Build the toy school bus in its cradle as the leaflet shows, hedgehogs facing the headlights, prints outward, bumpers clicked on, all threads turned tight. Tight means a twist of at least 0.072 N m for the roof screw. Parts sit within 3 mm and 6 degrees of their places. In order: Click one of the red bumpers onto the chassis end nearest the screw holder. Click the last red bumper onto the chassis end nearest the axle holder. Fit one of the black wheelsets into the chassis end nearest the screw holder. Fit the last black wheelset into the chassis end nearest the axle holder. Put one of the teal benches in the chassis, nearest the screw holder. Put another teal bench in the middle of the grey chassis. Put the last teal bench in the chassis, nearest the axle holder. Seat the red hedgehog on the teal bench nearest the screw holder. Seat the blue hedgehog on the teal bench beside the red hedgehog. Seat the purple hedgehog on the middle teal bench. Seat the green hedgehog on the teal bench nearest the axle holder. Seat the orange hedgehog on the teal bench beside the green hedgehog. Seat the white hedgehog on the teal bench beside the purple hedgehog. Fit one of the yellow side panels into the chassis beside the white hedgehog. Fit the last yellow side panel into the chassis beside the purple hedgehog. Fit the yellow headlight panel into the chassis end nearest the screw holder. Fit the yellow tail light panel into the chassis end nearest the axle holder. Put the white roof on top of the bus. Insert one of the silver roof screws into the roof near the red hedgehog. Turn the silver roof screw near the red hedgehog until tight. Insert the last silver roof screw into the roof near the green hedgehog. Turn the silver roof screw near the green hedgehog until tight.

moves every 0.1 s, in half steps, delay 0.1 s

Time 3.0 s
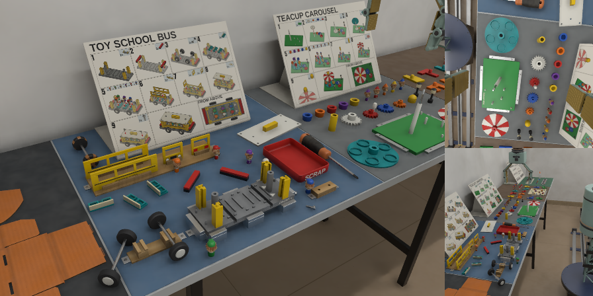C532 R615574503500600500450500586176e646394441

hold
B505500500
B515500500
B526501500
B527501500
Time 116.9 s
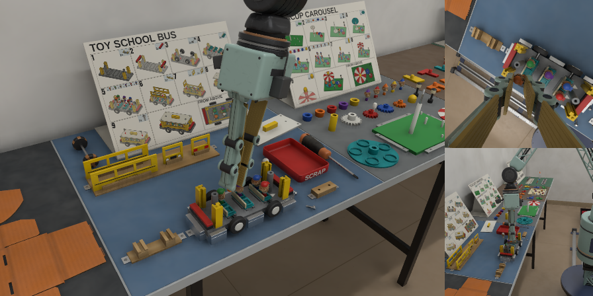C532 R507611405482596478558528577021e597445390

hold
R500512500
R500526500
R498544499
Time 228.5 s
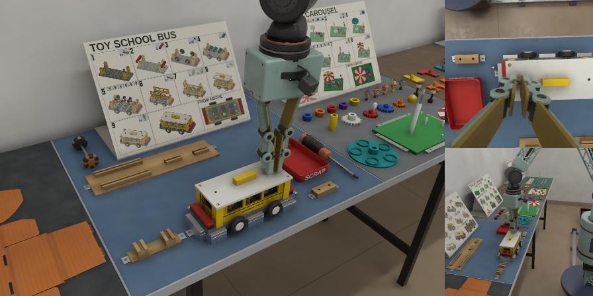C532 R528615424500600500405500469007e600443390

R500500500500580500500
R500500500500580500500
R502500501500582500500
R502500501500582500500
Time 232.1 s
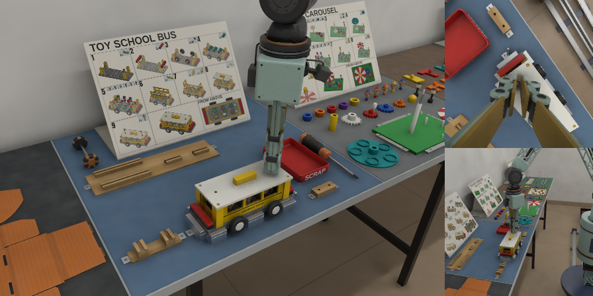C532 R528615424500600500476500403007e600443390

R500498500500500500510
R500498500500500500505
hold
hold
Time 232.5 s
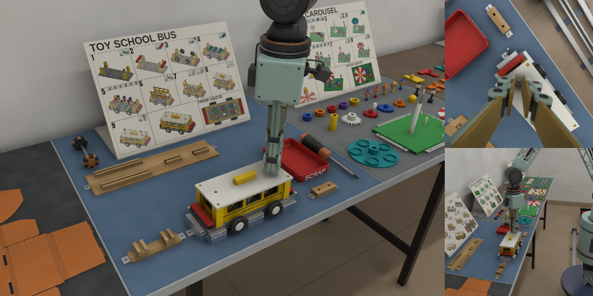C532 R528615424500600500476500403018e600443390

hold
hold
R500500500500494500500
R500500500500466500500
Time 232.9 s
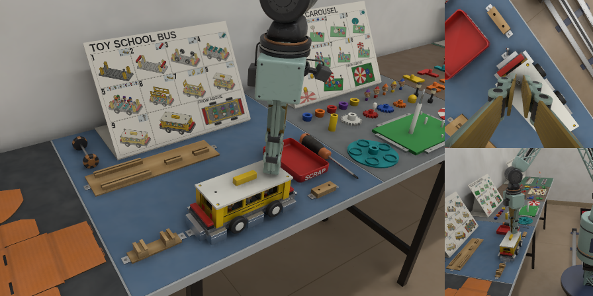C532 R528615424500600500476500403013e600443390

R500500500500434500500
R500500500500418500500
R500500500500416500500
R500500500500418500500
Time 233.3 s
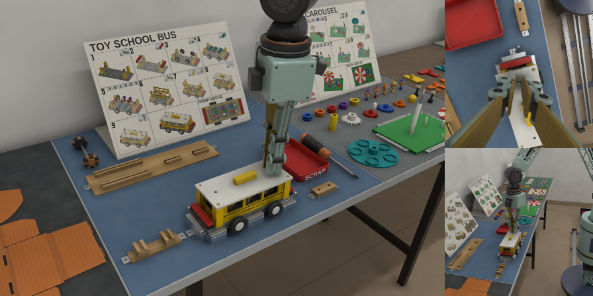C532 R528615424500600500524500403013e600443390

R500500500500418500500
R500500500500418500500
R500500500500418500500
R500500500500418500500
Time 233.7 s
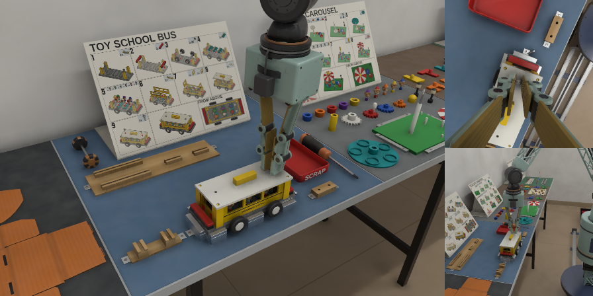C532 R528615424500600500575500434013e600443390

R500500500500418500500
R500500500500416500500
R500500500500416500500
R500500500502418501500
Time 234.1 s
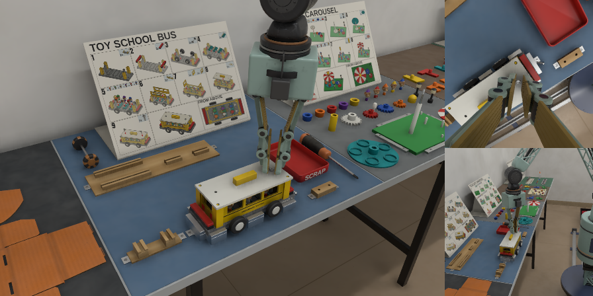C532 R528615424500600500599500490013e600443390

R500500500502418501500
R500500500501418498500
R500500500501418498500
R498500499500418500500
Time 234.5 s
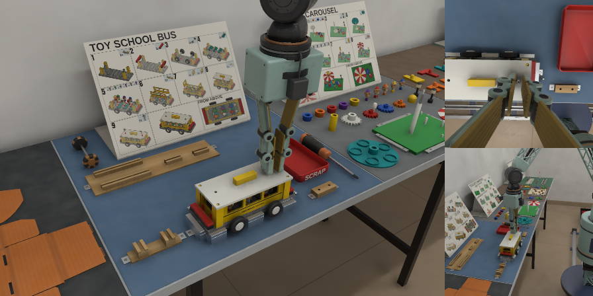C532 R528615424500600500587500549013e600443390

R500500500500418500500
R499500502500418500500
R500500500500418500500
R500500500500416500500
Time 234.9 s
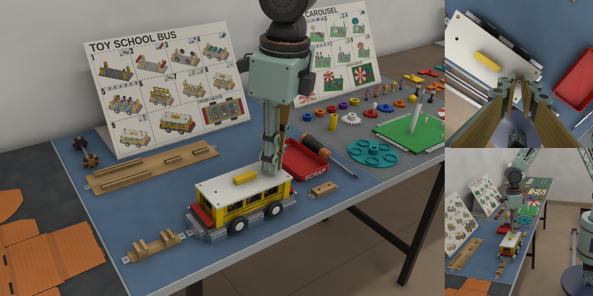C532 R528615424500600500543500590013e600443390

R500500500500416500500
R500500500500418500500
R500500500500418500500
R500500500500418500500
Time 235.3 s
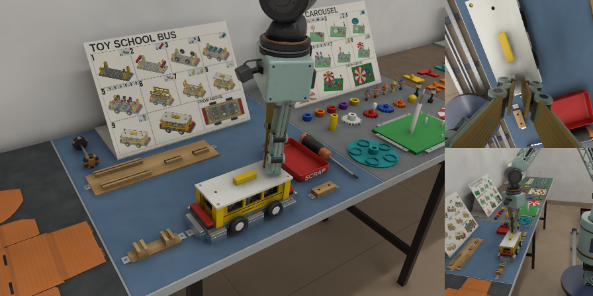C532 R528615424500600500483500599013e600443390

R500500500500418500500
R500500500500418500500
R500502500502436501500
R500502500502468501500
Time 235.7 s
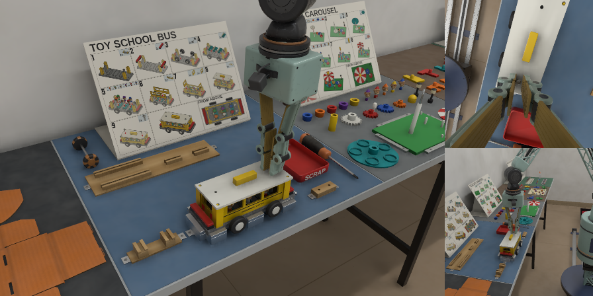C532 R528615424500600500430500572013e600443390

R500502500500492500500
hold
hold
hold
